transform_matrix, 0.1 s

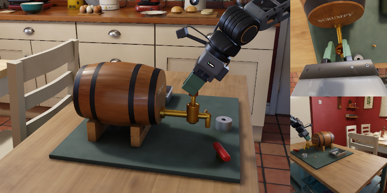R 554 249 158, 56 -2 -83, -6 -100 -1, 22. Camera 531 1060 438, 16 -92 -36, -99 -17 -1
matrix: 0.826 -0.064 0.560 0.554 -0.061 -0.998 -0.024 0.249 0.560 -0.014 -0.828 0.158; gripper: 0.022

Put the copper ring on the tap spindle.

matrix: 0.827 -0.064 0.559 0.554 -0.060 -0.998 -0.025 0.250 0.560 -0.013 -0.829 0.153; gripper: 0.013
